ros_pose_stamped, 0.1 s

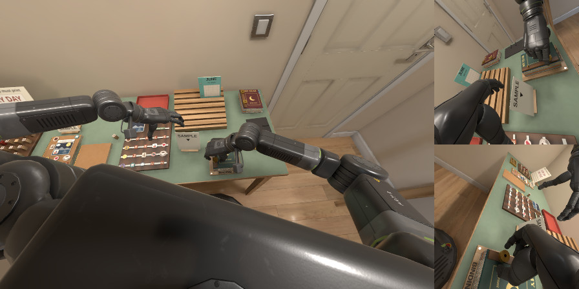R 281 97 79, 0 0 -100, -13 99 0, 21, tips 15 22 124, 15 73 125, 7 43 71, -10 39 61, -21 39 57. L 307 315 162, 0 0 -100, -73 68 0, 96, tips 15 23 117, 21 -117 118, 4 -118 119, -13 -118 115, -28 -115 94. Base. Head 17 62. Camera 52 21 669, 45 14 -88, 29 -96 0
right_pose: {position: {x: 0.2805, y: 0.0975, z: 0.0787}, orientation: {x: 0.065, y: -0.998, z: 0.002, w: 0.001}}
right_gripper: {position: 0.0208}
right_thumb: {thumb_x: 0.0148, thumb_y: 0.0224, thumb_z: 0.1238}
right_index: {index_x: 0.0151, index_y: 0.0735, index_z: 0.1254}
right_middle: {middle_x: 0.0066, middle_y: 0.0429, middle_z: 0.0710}
right_ring: {ring_x: -0.0095, ring_y: 0.0390, ring_z: 0.0615}
right_little: {little_x: -0.0214, little_y: 0.0393, little_z: 0.0566}
left_pose: {position: {x: 0.3074, y: 0.3149, z: 0.1623}, orientation: {x: 0.399, y: -0.917, z: 0.000, w: 0.000}}
left_gripper: {position: 0.0960}
left_thumb: {thumb_x: 0.0150, thumb_y: 0.0233, thumb_z: 0.1171}
left_index: {index_x: 0.0210, index_y: -0.1170, index_z: 0.1177}
left_middle: {middle_x: 0.0039, middle_y: -0.1175, middle_z: 0.1189}
left_ring: {ring_x: -0.0125, ring_y: -0.1180, ring_z: 0.1149}
left_little: {little_x: -0.0283, little_y: -0.1149, little_z: 0.0944}
base: {forward: 0.0000, left: 0.0000, turn_left: 0.000}
head: {pan: 0.295, tilt: 1.080}

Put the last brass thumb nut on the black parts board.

right_pose: {position: {x: 0.2799, y: 0.0981, z: 0.0779}, orientation: {x: -0.153, y: -0.988, z: 0.001, w: -0.003}}
right_gripper: {position: 0.0207}
right_thumb: {thumb_x: 0.0150, thumb_y: 0.0221, thumb_z: 0.1239}
right_index: {index_x: 0.0151, index_y: 0.0722, index_z: 0.1254}
right_middle: {middle_x: 0.0066, middle_y: 0.0430, middle_z: 0.0730}
right_ring: {ring_x: -0.0096, ring_y: 0.0395, ring_z: 0.0626}
right_little: {little_x: -0.0214, little_y: 0.0393, little_z: 0.0586}
left_pose: {position: {x: 0.3073, y: 0.3148, z: 0.1625}, orientation: {x: 0.399, y: -0.917, z: 0.000, w: 0.000}}
left_thumb: {thumb_x: 0.0151, thumb_y: 0.0230, thumb_z: 0.1172}
left_index: {index_x: 0.0211, index_y: -0.1169, index_z: 0.1171}
left_middle: {middle_x: 0.0039, middle_y: -0.1183, middle_z: 0.1185}
left_ring: {ring_x: -0.0126, ring_y: -0.1179, ring_z: 0.1146}
left_little: {little_x: -0.0281, little_y: -0.1152, little_z: 0.0941}
base: {forward: -0.0001, left: 0.0000, turn_left: 0.000}
